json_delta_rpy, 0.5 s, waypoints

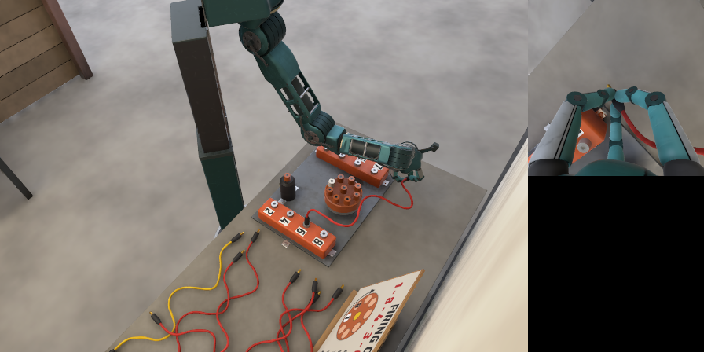R 514 -229 77, 30 5 -95, -47 -86 -19, 10, tips 0 -10 151, 6 4 147, -19 11 154. Base. Camera -44 -1027 1180, 5 64 -77, 98 -17 -8

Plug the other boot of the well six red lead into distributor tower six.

{"arm": {"position": {"x": -24.9, "y": -46.8, "z": 28.7}, "rotation": {"roll": -29.4, "pitch": 14.8, "yaw": 10.9}, "grip": 0.00, "thumb": {"thumb_x": 0.0, "thumb_y": 4.9, "thumb_z": -1.9}, "index": {"index_x": -14.7, "index_y": -8.7, "index_z": -11.7}, "middle": {"middle_x": 13.7, "middle_y": -7.8, "middle_z": -6.0}}}
